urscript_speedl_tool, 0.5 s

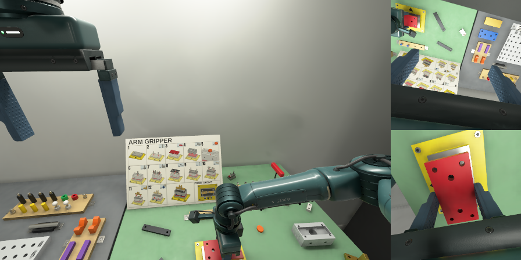R 81 523 257, 1 100 0, -11 0 99, 55. L -168 89 187, 0 100 0, -99 0 -11, 110. Base. Head -6 26. Camera 600, 0 44 90, 100 0 0

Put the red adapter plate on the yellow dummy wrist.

speedl(in_tool([-0.004, 0.000, 0.008, 0.00, 0.00, 0.00]), a=5) # right
rq_move(150) # right
speedl(in_tool([0.000, 0.000, 0.000, 0.00, 0.00, 0.00]), a=5) # left
rq_move(0) # left
set_base([0.000, 0.000, 0.000])
set_head([0.00, 0.00])
